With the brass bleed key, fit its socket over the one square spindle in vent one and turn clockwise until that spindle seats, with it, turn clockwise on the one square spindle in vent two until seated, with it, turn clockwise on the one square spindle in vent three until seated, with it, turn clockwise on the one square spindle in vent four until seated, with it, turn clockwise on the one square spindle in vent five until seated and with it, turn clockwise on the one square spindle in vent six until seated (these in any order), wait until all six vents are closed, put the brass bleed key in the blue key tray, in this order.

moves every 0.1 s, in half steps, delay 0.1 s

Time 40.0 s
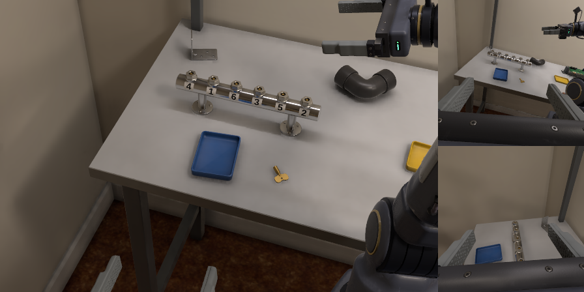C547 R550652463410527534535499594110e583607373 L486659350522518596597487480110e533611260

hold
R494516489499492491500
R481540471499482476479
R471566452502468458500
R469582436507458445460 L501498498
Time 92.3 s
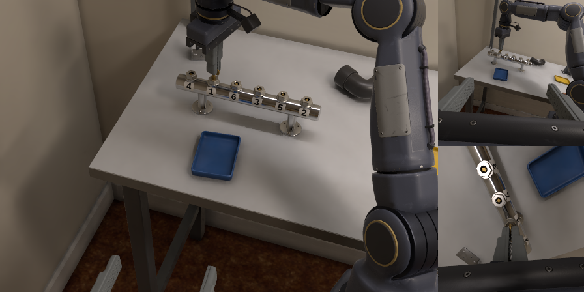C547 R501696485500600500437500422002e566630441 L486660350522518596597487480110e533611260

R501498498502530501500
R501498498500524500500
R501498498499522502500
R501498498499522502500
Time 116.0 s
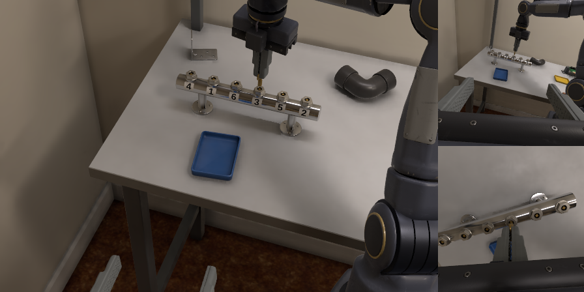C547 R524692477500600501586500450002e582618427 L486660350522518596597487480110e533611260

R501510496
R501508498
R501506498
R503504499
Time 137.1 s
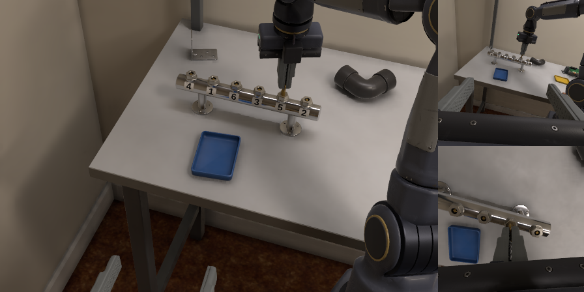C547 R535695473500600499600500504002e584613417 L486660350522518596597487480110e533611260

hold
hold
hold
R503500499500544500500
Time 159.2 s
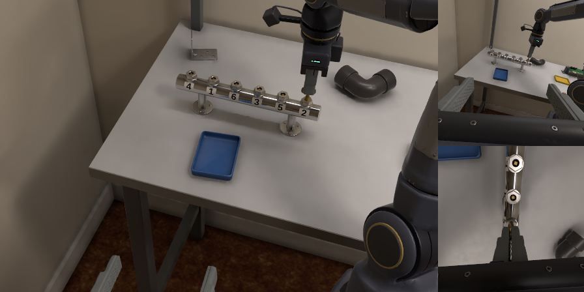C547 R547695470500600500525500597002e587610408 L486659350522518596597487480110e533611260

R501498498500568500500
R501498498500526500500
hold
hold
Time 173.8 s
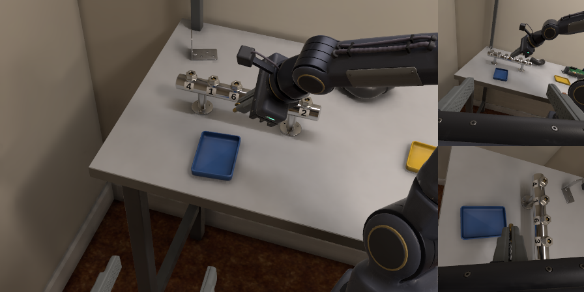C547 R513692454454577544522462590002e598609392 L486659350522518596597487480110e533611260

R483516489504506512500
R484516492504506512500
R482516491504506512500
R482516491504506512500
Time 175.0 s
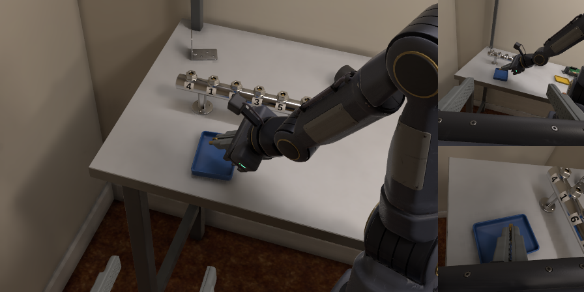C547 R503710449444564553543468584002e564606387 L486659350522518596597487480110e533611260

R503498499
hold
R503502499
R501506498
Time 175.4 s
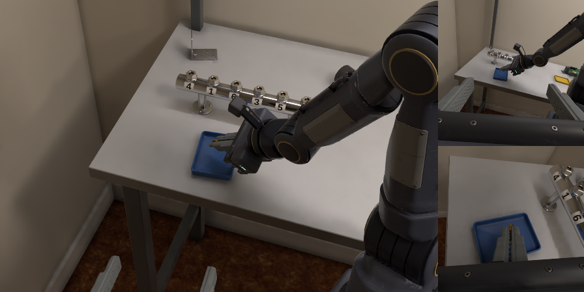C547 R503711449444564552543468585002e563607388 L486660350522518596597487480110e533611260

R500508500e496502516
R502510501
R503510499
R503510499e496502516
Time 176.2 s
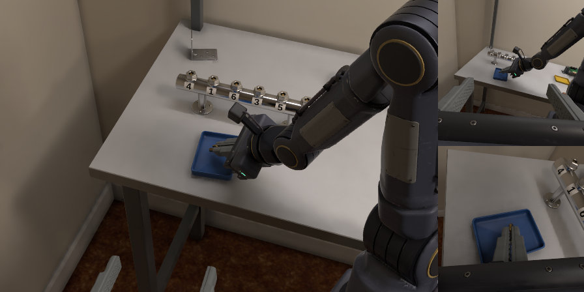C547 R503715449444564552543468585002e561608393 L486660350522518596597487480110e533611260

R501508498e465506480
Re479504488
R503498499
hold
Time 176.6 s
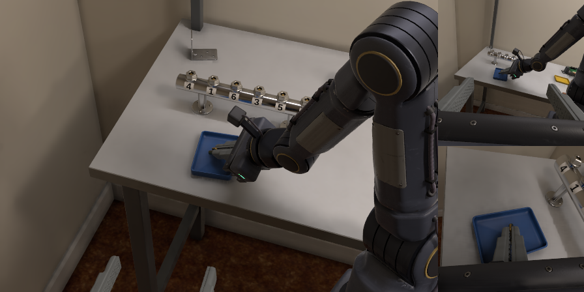C547 R503717449444564553543468584002e555609390 L486660350522518596597487480110e533611260

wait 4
R502498501500500500516
hold
hold
hold
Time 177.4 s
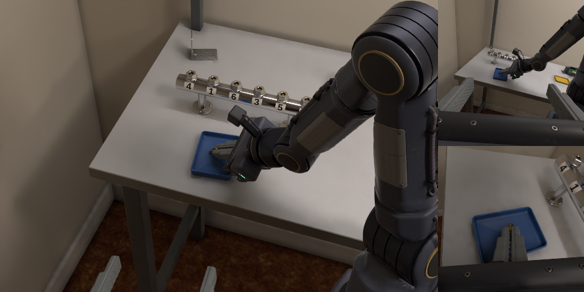C547 R503717449444564552543468585002e556608390 L486660350522518596597487480110e533611260

hold
hold
hold
R504492495
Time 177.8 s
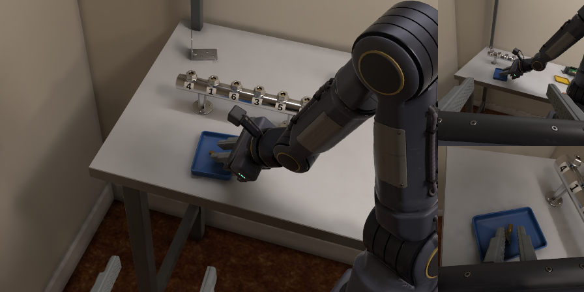C547 R503717449444564552543468585018e556608390 L486660350522518596597487480110e533611260

R510480491e542490497
R514466486e567486488
R517458485496500499500e574486469
R517456483495500496500e568492452
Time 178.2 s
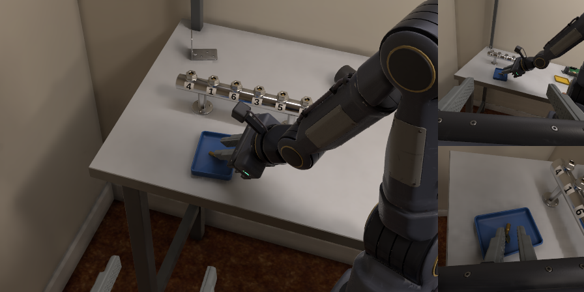C547 R505712448444565552543469585018e563607389 L486659350522518596597487480110e533611260

R517452483494500493540e569496445
R517448483493500491540
R519440484491500490540
R519436484491500490540e560508440
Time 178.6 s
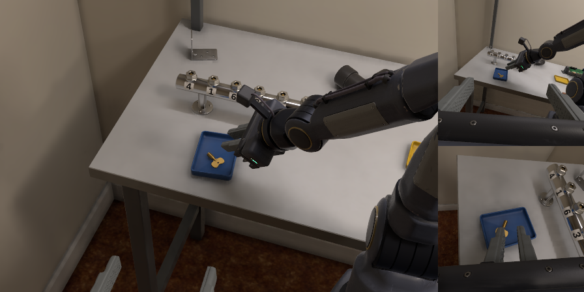C547 R509702444448570549541471586018e578606379 L486660350522518596597487480110e533611260

R518438486492500493540e539512434
R514442486495500496538e524512439
R511456489497500497500e519510458
R507472494
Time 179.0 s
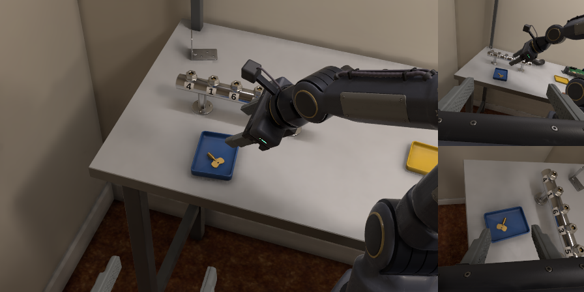C547 R512690441451575545540473588068e588608367 L486659350522518596597487480110e533611260

hold
hold
hold
hold
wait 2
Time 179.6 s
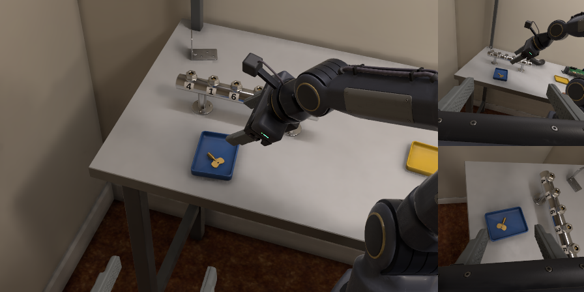C547 R512688441452575545540473588070e589609364 L486659350522518596597487480110e533611260

R499500502
hold
hold
hold
hold
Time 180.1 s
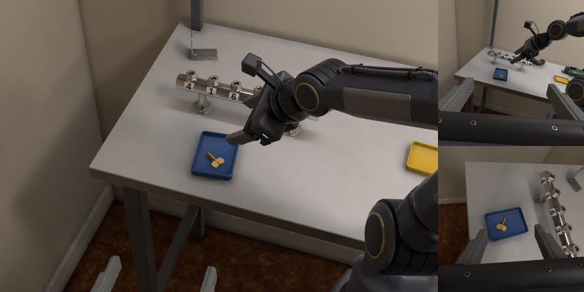C547 R512688441452575545540473588070e589608365 L486659350522518596597487480110e533611260

hold
hold
hold
hold
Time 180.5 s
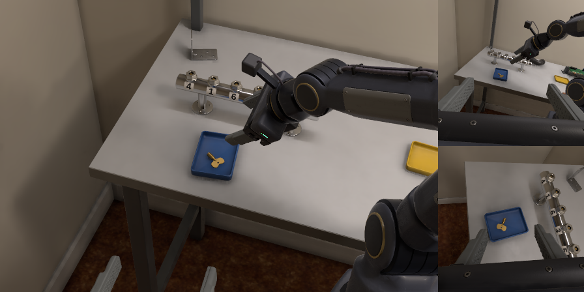C547 R512688441452575545540473588070e589608365 L486659350522518596597487480110e533611260

hold
hold
hold
hold
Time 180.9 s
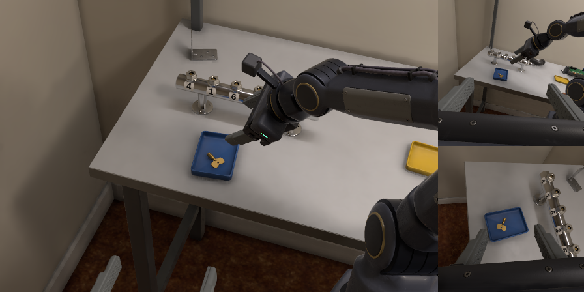C547 R512688441452575545540473588070e589608365 L486659350522518596597487480110e533611260

hold
hold
hold
hold
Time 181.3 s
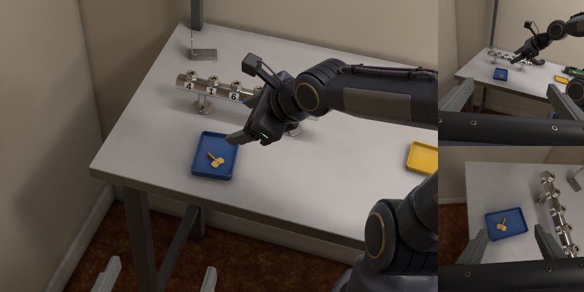C547 R512688441452575545540473588070e589608365 L486659350522518596597487480110e533611260

done
